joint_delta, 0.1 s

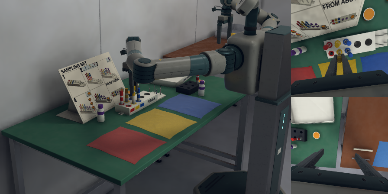R joints 105 76 -74 122 -70 113 -129, 419 -429 259, 0 0 -100, 0 -100 0, 128. L joints 91 68 -83 115 94 -97 48, 514 397 121, 0 0 -100, 0 -100 0, 18. Torso joints 615. Base. Camera -820 2006 899, 57 -73 -36, -79 -62 1

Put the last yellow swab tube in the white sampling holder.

R495499508499501503501500 L492503485503488520499494 T498
